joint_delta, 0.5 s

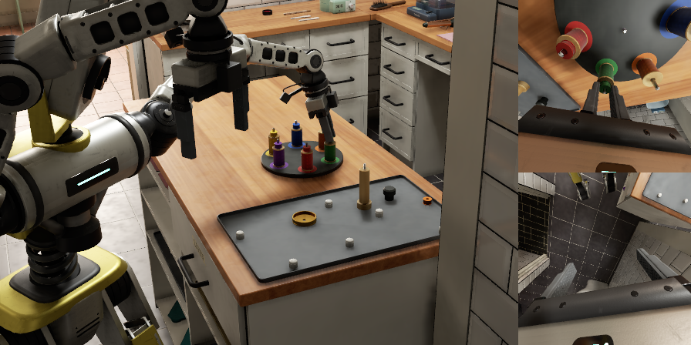R joints 152 -6 -131 51 -18 105 -137, 404 5 432, 0 0 -100, 0 100 0, 110. L joints 47 115 -89 54 141 -61 -51, 114 781 86, 24 10 -97, -37 93 0, 19. Torso joints 390. Base. Camera 1071 -747 848, -56 71 -43, 80 60 -5

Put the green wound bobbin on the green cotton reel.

L503498495501500504500511 B500500500
